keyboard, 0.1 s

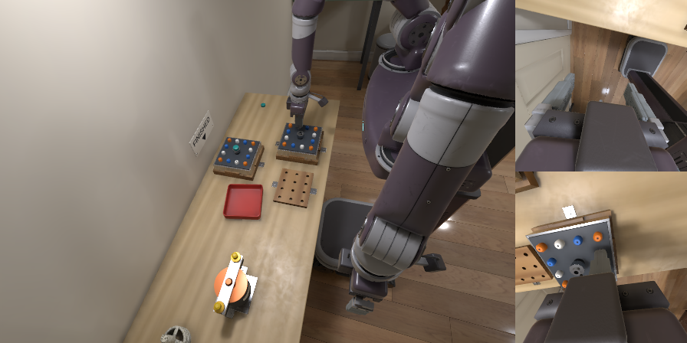R 77 719 747, -1 100 0, 30 0 95, 0. L 130 555 121, -1 100 -1, 28 1 96, 94. Base. Camera 800, -10 80 59, 99 12 0

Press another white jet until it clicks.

-
